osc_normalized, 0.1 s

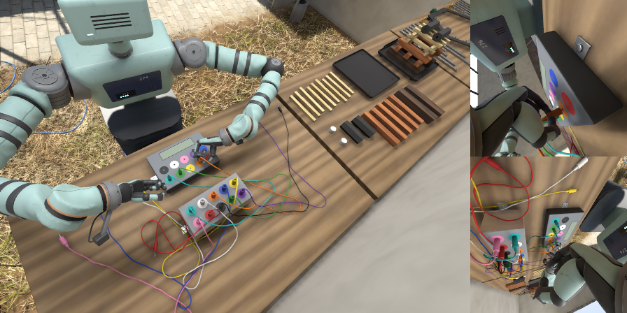R 581 -39 1032, 42 90 -10, -68 24 -70, 11, tips 14 23 90, 14 56 92, 5 36 62. L 474 95 883, 52 -68 -53, 79 61 0, 1, tips 16 -29 90, 15 -47 92, 5 -38 53. Base. Camera 786 -38 1584, -35 33 -88, 47 87 14

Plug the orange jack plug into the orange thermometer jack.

[0.000, 0.000, 0.000, 0.000, 0.000, 0.000, 0.74, 0.000, 0.000, 0.000, 0.000, 0.000, 0.000, 0.000, 0.000, 0.000, 0.000, 0.002, -0.014, 0.000, 0.000, 0.000, 1.00, 0.000, 0.000, 0.000, 0.000, 0.000, 0.000, 0.000, 0.000, 0.000, 0.000, 0.000, 0.000]
